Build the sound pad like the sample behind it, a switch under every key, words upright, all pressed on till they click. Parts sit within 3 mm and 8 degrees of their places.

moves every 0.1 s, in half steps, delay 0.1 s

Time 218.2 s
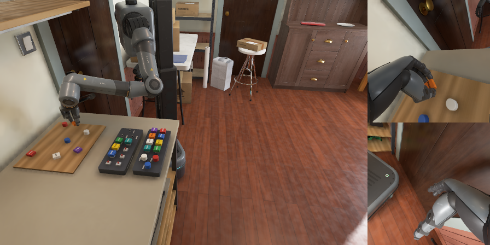C535 R400725671524597509410526464096t517487622i529606623m506607625r482607621e457599663 L373647463498600502578502438023t517472623i525433624m506433624r487459559e467615490

L582468439500422500500e568506560
L582476437500420500500r500499499e558504564
L582484437500420500500e546506565
L584488437500418500500e534508564
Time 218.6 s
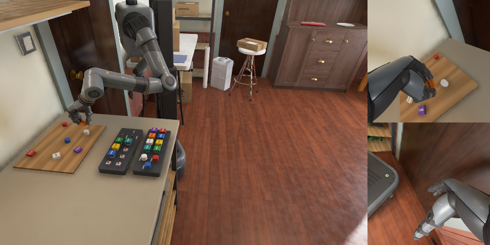C535 R400725671524597509410526464096t517487622i529606623m506607625r482607621e457599663 L391641450497600501600503492023t517472623i525433624m506433624r487458557e480616503

L586492436500418500500e521512561
L586496436500418498500e507514556
L586500436500418498500
L584504437500418500500
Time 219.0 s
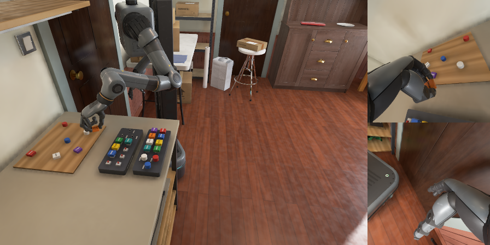C535 R400725671524597509410526464096t517487622i529606623m506607625r482607621e457599663 L409639436498600499586502552023t517472623i525433624m506433624r486458556e482619515

L583510435500418500500
L580516438500422498500
L574520441500426498500
L564526450500436498500
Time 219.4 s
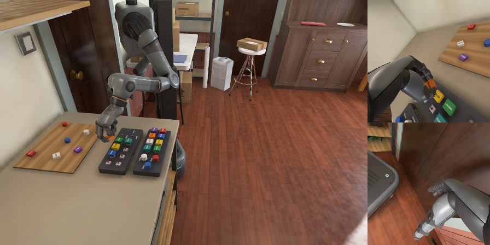C535 R400725671524597509410526464096t517487622i529606623m506607625r482607621e457599663 L427641422498600498542502591023t517472623i525433624m506433624r486458556e477623520

L547534464500452498500
L527536477498470499500
L510530489e497502505
L500520498500498500500e508496500
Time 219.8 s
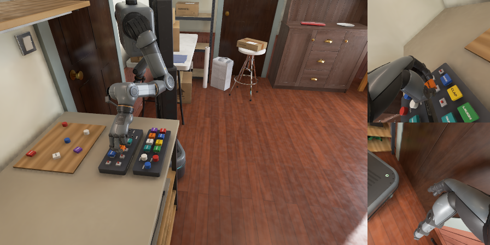C535 R400725671524597509410526464096t517487622i529606623m506607625r482607621e457599663 L437648415499600497511503599023t517472623i525433624m506433624r486458556e473625521

hold
hold
hold
hold
L498506499500502500500
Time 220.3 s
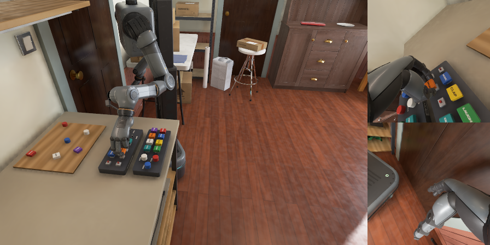C535 R400725671524597509410526464096t517487622i529606623m506607625r482607621e457599663 L437650415499600498511502599023t517472623i525433624m506433624r486458556e473624521

L495512497500504500500
L496516499500504500500
L498516499500504500500
L500512500
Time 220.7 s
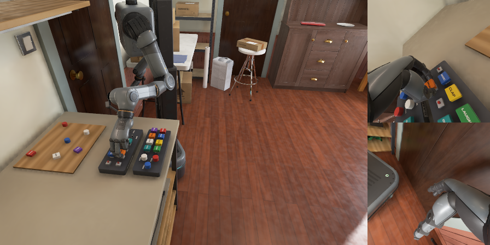C535 R400725671524597509410526464096t517487622i529606623m506607625r482607621e457599663 L436652415499600498514502599023t517472623i525433624m506433624r486458556e473624521

L500508500
hold
hold
Lt502484496i499509498m500508498
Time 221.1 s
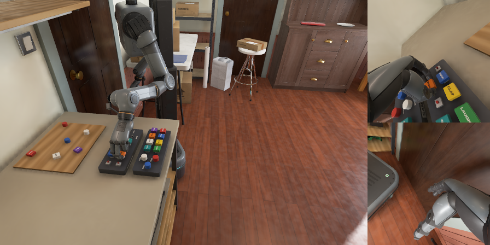C535 R400725671524597509410526464096t517487622i529606623m506607625r482607621e457599663 L436654415499600498514503599022t517472623i525433625m506433624r486458556e473624521

Lt504468487i499517494m500516494r500500502
L500504500t507453474i498526490m500524489r500500501
Lt507452472i498526489m500524488
Lt508452472i498527489m500525488r500500499
L502508500e508496500
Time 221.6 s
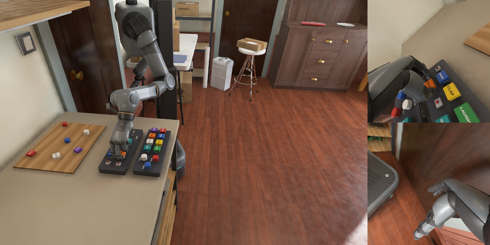C535 R400725671524597509410526464096t517487622i529606623m506607625r482607621e457599663 L436654415499600498514503599020t516470623i525434624m506434624r487458557e473624521

L502516501m500526487e516494500
L502524501e519492502
L503532503e515494505
L505538503t509454473m500525487e508498508
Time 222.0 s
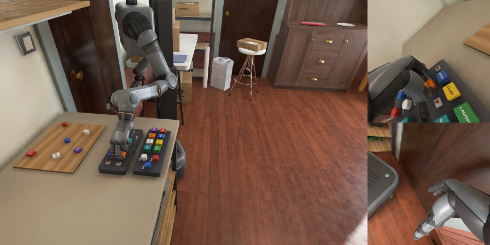C535 R400725672524597509410526464096t517487622i529606623m506607625r482607621e457599663 L436654415499600496514504599020t516470623i525433624m506434624r486458557e477623521

L505542503t508455474i498526490m500525488e502502510
L505544503
L505542503t508454473i498527489
L502528501
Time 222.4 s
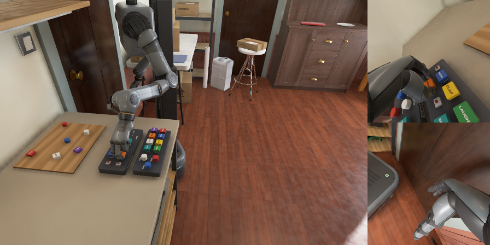C535 R400725672524597509410526464096t517487622i529606623m506607625r482607621e457599663 L436654415499600495515505599020t516469622i525433624m506433624r486458557e477623521

L502516500
L501512498t508453472m500526487
L500510500
L500508500t508454473
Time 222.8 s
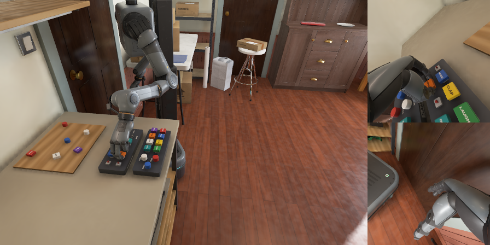C535 R400725672524597509410526464096t517487622i529606623m506607625r482607621e458599663 L436654415499600497514503599020t515470622i525433624m506433624r486458557e477623520

hold
Lt508455474i498526490m500525488
hold
Lt506465483i498519493m500519492
L502504500t502487496i499507498m500507498
L500498498t500501500i500499500m500499500
L500486498t500501500i500499500
L494470501500502500500t500501500i500498500m500498500
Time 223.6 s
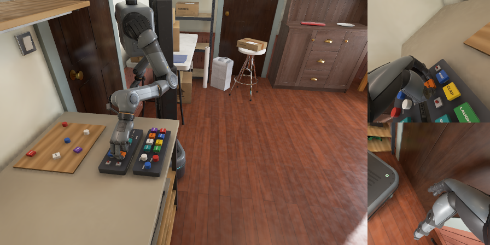C535 R400725671524597509410526464096t517487622i529606623m506607625r482607621e458599663 L436654415499600498514502599024t516473623i525432624m506432624r486458557e478622520

L468452504498512500500t500501500i500498500m500498500
L439450504500522500500t500506500i501494500m500494500r500501502
L413460504498530500500t501508500i501494500m500494500r500501505
L399474506498534500500i500496500m500497500r500501505
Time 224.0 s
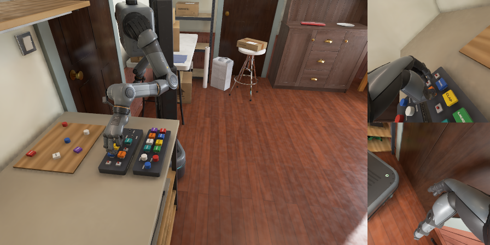C535 R400725671524597509410526464096t517487622i529606623m506607625r482607621e458599663 L427644415499600497525503597031t516475623i526428624m506429624r487458558e477622514

L393482507498538500500i500499500m500499500r500501506
L393490509498540500500t500501501r500501505
L391496508498538500500t500500501r500501504
L391502508499538502500
